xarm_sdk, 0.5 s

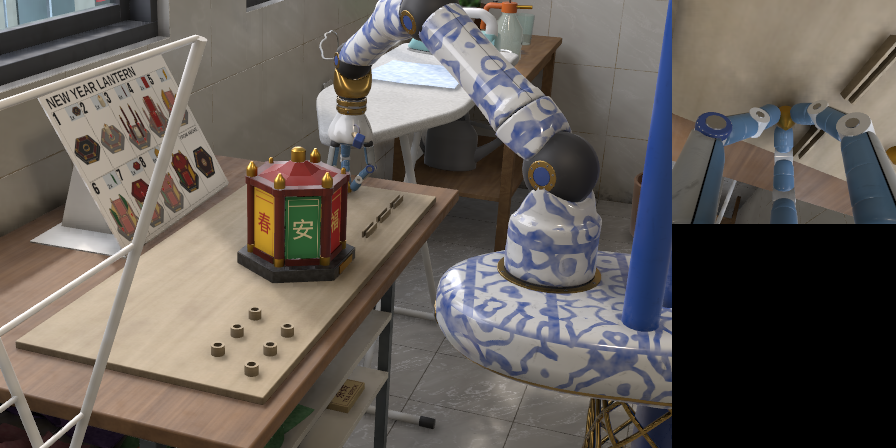R 437 -417 32, 1 1 -100, 98 -20 0, 11, tips 0 -12 145, 13 8 145, -12 6 145. Base. Camera 187 1442 671, 14 -92 -36, -99 -16 3
arm.set_servo_cartesian([437.1, -417.5, 32.2, 179.7, -0.5, 78.5])
arm.set_gripper_position(67)
arm.move_thumb(0.0, -12.4, 145.3)
arm.move_index(12.8, 7.9, 145.4)
arm.move_middle(-11.8, 6.4, 145.4)
base.move(0.0, 0.0, 0.0)

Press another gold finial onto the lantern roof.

arm.set_servo_cartesian([430.2, -348.7, 100.3, 179.9, -0.1, 80.2])
arm.set_gripper_position(63)
arm.move_thumb(0.0, 8.2, 132.4)
arm.move_index(-13.3, -7.7, 126.1)
arm.move_middle(14.1, -7.6, 126.0)
base.move(0.1, 0.0, 0.0)
